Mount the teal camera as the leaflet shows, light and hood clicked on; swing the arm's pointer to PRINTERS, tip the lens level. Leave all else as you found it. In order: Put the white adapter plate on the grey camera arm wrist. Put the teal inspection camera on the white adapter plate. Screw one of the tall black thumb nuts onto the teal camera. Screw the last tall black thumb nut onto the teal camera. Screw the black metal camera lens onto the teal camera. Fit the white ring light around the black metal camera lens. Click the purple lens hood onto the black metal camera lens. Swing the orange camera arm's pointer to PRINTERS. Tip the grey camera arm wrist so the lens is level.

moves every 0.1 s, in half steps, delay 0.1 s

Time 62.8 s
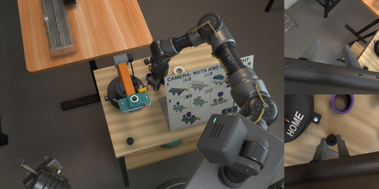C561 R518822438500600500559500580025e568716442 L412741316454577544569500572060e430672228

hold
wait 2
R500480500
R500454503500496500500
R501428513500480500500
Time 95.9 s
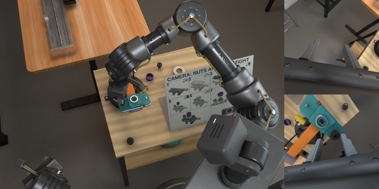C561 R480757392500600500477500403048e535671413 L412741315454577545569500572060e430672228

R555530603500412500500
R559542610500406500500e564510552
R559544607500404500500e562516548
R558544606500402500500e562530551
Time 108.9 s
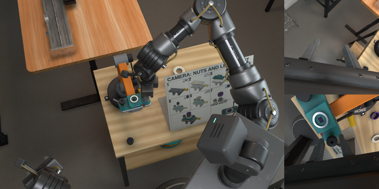C561 R503766396500600500486500599037e551669424 L412741316454577544569500572060e430672228

R500500500500374500500
R501500499500374500500e501488493
R503500500500376500500
R501498499500376500500
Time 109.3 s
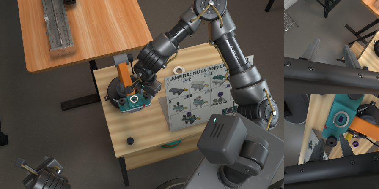C561 R503766396500600501415500553037e551667422 L412741316454577544569500572060e430672228

R500500500500378500500e501488493
R500500500499394499500
R500500500499422499463
R500500500500466500500
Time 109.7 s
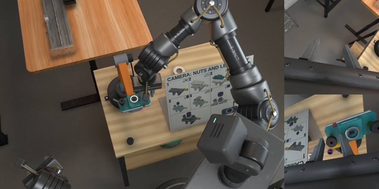C561 R503766396500600500403500475037e551664420 L412741316454577544569500572060e430672228

R501500501500508500500
R500500500500558500500
R500500500500598500500e500506506
R500500500500620500500
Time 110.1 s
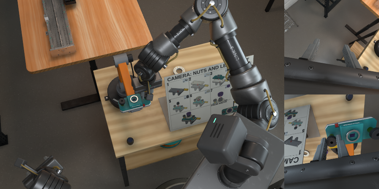C561 R503766396500600500403500475024e551665421 L412741316454577544569500572060e430672228

R500500500500626500500
R500500500500626500500e501510507
R500500500500626500500
R500500500500626500500
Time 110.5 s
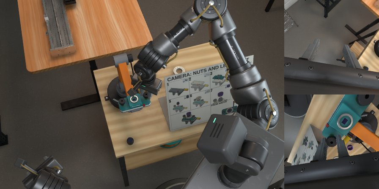C561 R503766396500600500417500555024e551667422 L412741316454577544569500572060e430672228

R500500500500626500500e500510506
R500500500500626500500
R500500500501626501500
R500500500501624501500e499512507
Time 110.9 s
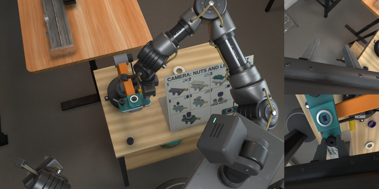C561 R503766396500600500488500599024e551669423 L412741316454577544569500572060e430672228

R500500500500626500500
R500500500500624500500e499506504
R500500500500626500500
R501500499500626500500
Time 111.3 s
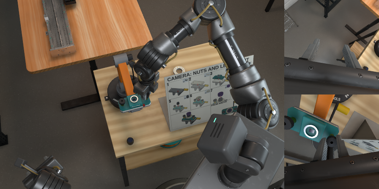C561 R503766397500600500567500574024e552671425 L412741316454577544569500572060e430672228

R501500499500626500500e500510506
R501500499500626500500
R501500499500626500500
R501500499500624500500e500512506
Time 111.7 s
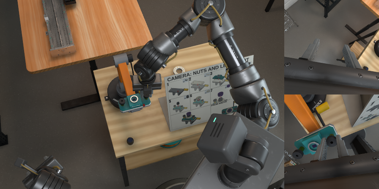C561 R503766397500600500600500497023e552673426 L412741316454577544569500572060e430672228

R501500499500626500500
R501500499500626500500e500506503
R501500499500624500500
R501500499500624500500
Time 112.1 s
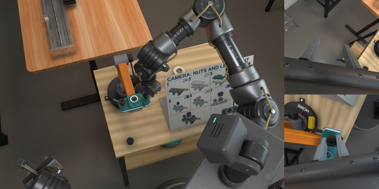C561 R503766397500600500562500422023e552675427 L412741316454577544569500572060e430672228

R501500499500622500500e500508503
R500500500500604500500
R500500500500580500500
R500500500500544500500
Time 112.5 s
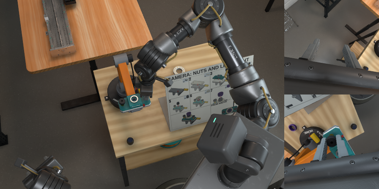C561 R503766396500600500486500401023e552677428 L412741316454577544569500572060e430672228

R500500500500518500500
hold
hold
R500500500500490500514
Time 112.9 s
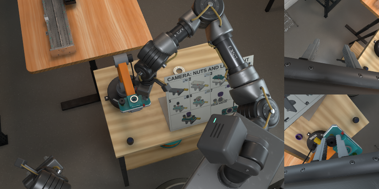C561 R503766396500600500467500406023e552678429 L412741316454577544569500572060e430672228

R500500500500474500500
R500500500500438500500e499490496
R500500500500402500500
R500500500500380500500
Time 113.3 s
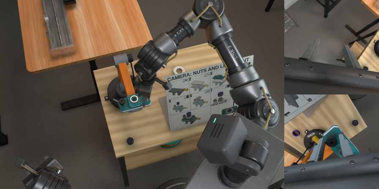C561 R503766396500600500486500401037e552677428 L412741316454577544569500572060e430672228

R500500500500374500500e499490493
R500500500500374500500
R500498500500376500500
R500500500500376500500
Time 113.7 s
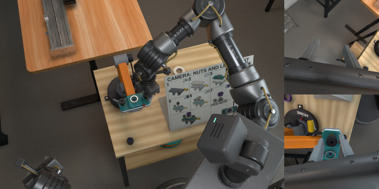C561 R503766396500600499564500423037e552675427 L412741316454577544569500572060e430672228

R500500500500376500500e497486492
R500500500500374500500
R500498500501376501500
R500500500500374500500e499490493
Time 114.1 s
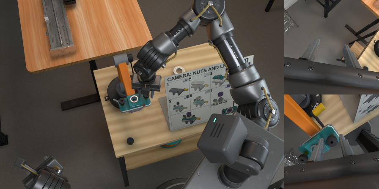C561 R503766397500600500600500499037e552673426 L412741316454577544569500572060e430672228

R500500500500374500500
R500500500500376500500
R499500499500376500500e499488493
R499500499500374500500
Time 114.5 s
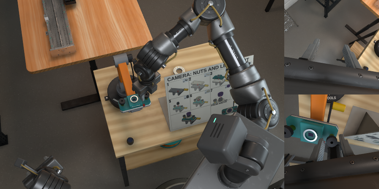C561 R503766396500600500566500575037e551671425 L412741316454577544569500572060e430672228

R500498500500374500500
R501498499500374500500e501486493
R501500499500374500500
R501500499500374500500
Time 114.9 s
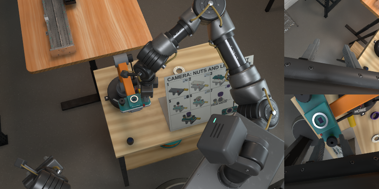C561 R503766396500600500486500599037e551669424 L412741316454577544569500572060e430672228

R500500500500376500500e501488493
R500500500500376500500
R501500501500376500500
R501500499499374499500e501488493
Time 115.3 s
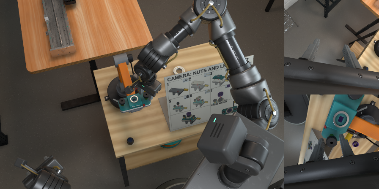C561 R503766396500600501416499554037e551667422 L412741316454577544569500572060e430672228

R503500500500376500500
R500498500500396500500
R500498500500424500463
R500500500500466500500
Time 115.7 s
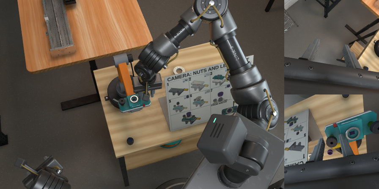C561 R503766396499600500403500475037e551665421 L412741316454577544569500572060e430672228

R501500501500508500500
R500500500500558500500
R500500500500598500500e500504503
R500500500500622500500
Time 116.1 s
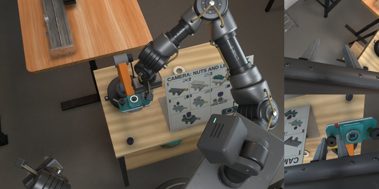C561 R503766396500600500403500474024e551665421 L412741316454577544569500572060e430672228

R500500500500624500500
R500500500500626500500e499510507
R500500500500626500500
R500500500500624500500
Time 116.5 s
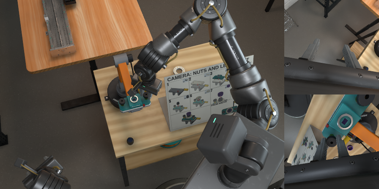C561 R503766396500600500417500555024e551667422 L412741316454577544569500572060e430672228

R500500500500626500500e500510506
R500502500500626500500
R500502500500626500500
R501502499500624500500e500510506
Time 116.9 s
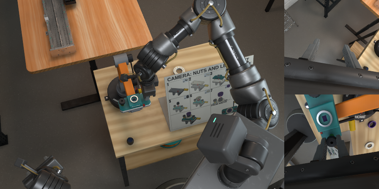C561 R503766396500600500488500599024e551669424 L412741316454577544569500572060e430672228

R501502499500624500500
R501502499500624500500
R501502499500626500500e500510506
R501502499500628500500
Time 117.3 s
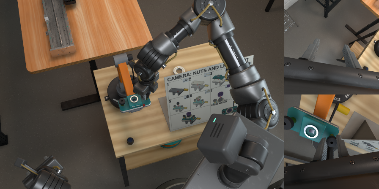C561 R503766397500600500567500574024e552671425 L412741316454577544569500572060e430672228

R501502499500626500500
R501502499500626500500
R501502499500624500500e500508506
R500502497500624500500
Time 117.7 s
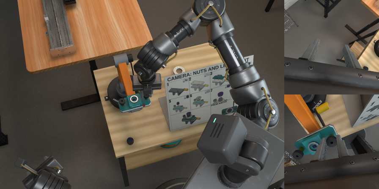C561 R503766397500600500600500497024e552674426 L412741316454577544569500572060e430672228

R500502497500624500500
R500502497499626501500e501508504
R500502497499626501500
R500502497500626500500
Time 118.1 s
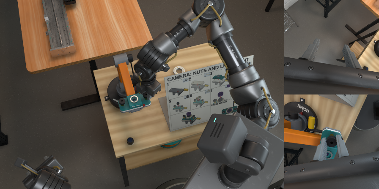C561 R503766397500600500563500422024e552675427 L412741316454577544569500572060e430672228

R499502499500622500500
R499502499500604500500
R499502499500578500500e500504503
R499502499500544500500
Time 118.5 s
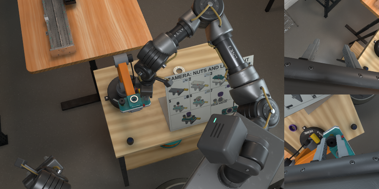C561 R504766396500600500486500401024e552678428 L412741316454577544569500572060e430672228

R499502499500518500500
hold
hold
R500502500500490500513
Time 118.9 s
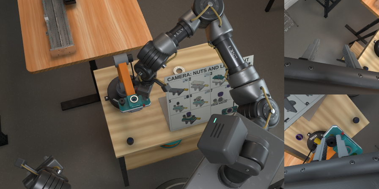C561 R504766396500600500467500406024e552677428 L412741316454577544569500572060e430672228

R500502500500474500500
R500502500500436500500
R499500501500400500500
R499498501500380500500e500488494
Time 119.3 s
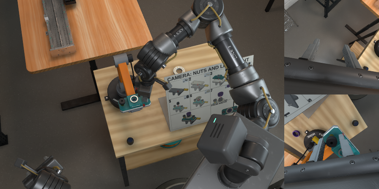C561 R503767396500600500486500401037e552678428 L412741316454577544569500572060e430672228

R500498500500376500500
R500500500500374500500
R500500500500374500500e500488494
R499500501500374500500
